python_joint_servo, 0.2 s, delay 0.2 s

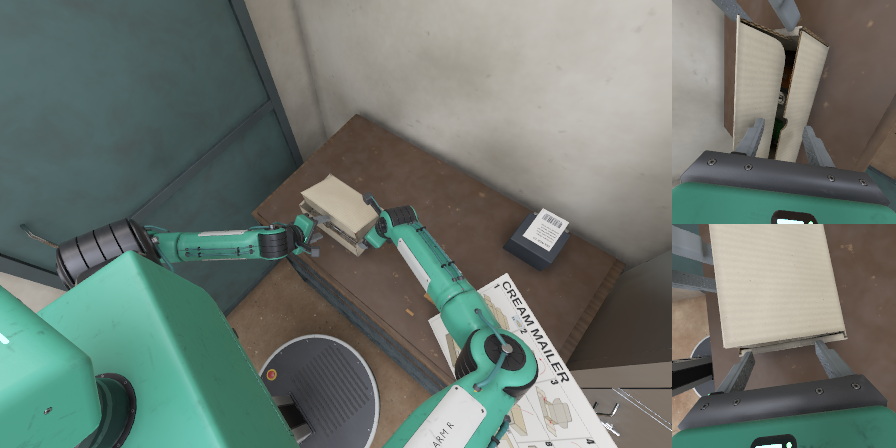R joints 69 1 -103 70 88 -49 -33, 537 185 105, -8 42 -90, 98 18 0, 89. L joints -18 41 -24 127 -11 -63 -31, 432 303 108, 70 12 -70, -69 -14 -71, 56. Torso joints 867. Base. Camera 291 -153 1004, 18 43 -88, 78 -61 -14
right.servo_j([1.199, 0.011, -1.793, 1.221, 1.534, -0.855, -0.579])
right.gripper.move(0.089)
left.servo_j([-0.308, 0.708, -0.411, 2.214, -0.191, -1.098, -0.538])
left.gripper.move(0.056)
torso.move(0.867)
base.move(0.000, 0.000, 0.000)

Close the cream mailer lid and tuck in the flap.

right.servo_j([1.189, -0.002, -1.808, 1.200, 1.524, -0.856, -0.571])
right.gripper.move(0.090)
left.servo_j([-0.314, 0.697, -0.423, 2.176, -0.200, -1.070, -0.531])
left.gripper.move(0.059)
torso.move(0.866)
